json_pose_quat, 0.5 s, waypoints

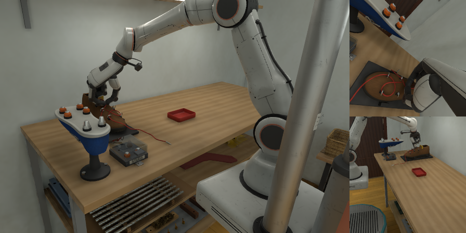R 680 274 106, 26 -15 -95, 18 98 -10, 0, tips 24 57 155, 26 75 158, 9 63 92, -14 60 81, -31 59 74. Base. Camera -253 597 445, 75 -55 -37, -58 -82 4
{"arm": {"position": [0.680, 0.274, 0.106], "rotation": [0.139, 0.085, 0.985, -0.062], "gripper": 0.000, "thumb": [0.024, 0.057, 0.155], "index": [0.026, 0.075, 0.158], "middle": [0.009, 0.063, 0.092], "ring": [-0.014, 0.060, 0.081], "little": [-0.031, 0.059, 0.074]}, "base": [0.000, 0.000, 0.000]}

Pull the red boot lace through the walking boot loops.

{"arm": {"position": [0.682, 0.270, 0.104], "rotation": [0.122, 0.071, 0.989, -0.049], "thumb": [0.025, 0.063, 0.153], "index": [0.028, 0.070, 0.155], "middle": [0.009, 0.064, 0.092], "ring": [-0.015, 0.060, 0.082], "little": [-0.030, 0.059, 0.074]}}
